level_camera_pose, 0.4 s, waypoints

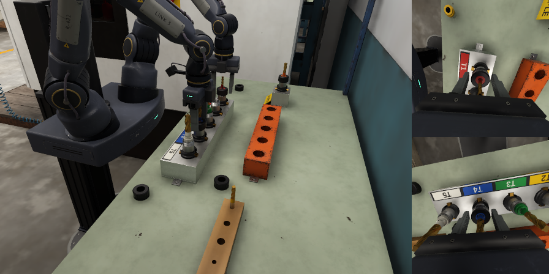R -17 402 725, 0 100 -1, 38 0 93, 51. L 64 400 978, 0 100 0, 97 0 -22, 51. Base. Camera 1369, 0 53 85, 100 -1 0
R496601431500600499538500593051 L516600494500600500597500478051 B500500500

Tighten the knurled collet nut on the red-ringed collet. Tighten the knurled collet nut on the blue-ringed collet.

R496601431500600499538500593011 L516600495500600500597500478011
